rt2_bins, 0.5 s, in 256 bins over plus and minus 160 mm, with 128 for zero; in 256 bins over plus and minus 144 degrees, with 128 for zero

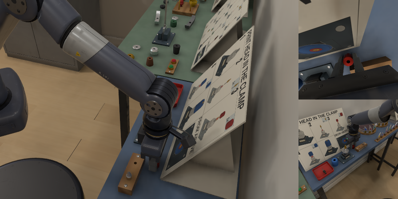R 459 -419 16, 0 -1 -100, -67 -74 0, 27. Camera 231 -827 638, 34 68 -65, 91 -42 3

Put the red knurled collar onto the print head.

0 128 128 147 128 128 137 252
